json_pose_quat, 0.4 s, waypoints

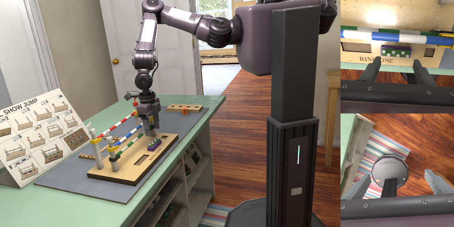R 420 -136 1099, 0 0 -100, 0 -100 0, 110. L -22 550 928, -2 -2 -100, 83 -56 0, 65. Base. Camera -1096 587 1379, 93 -10 -34, -15 -98 -11
{"right": {"position": [0.420, -0.136, 1.099], "rotation": [0.000, 1.000, 0.000, 0.001], "gripper": 0.110}, "left": {"position": [-0.022, 0.550, 0.928], "rotation": [0.005, 0.884, 0.467, -0.012], "gripper": 0.065}, "base": [0.000, 0.000, 0.000]}

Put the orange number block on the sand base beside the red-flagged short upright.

{"left": {"position": [0.042, 0.516, 0.994], "rotation": [-0.006, 0.930, 0.367, 0.016], "gripper": 0.038}}
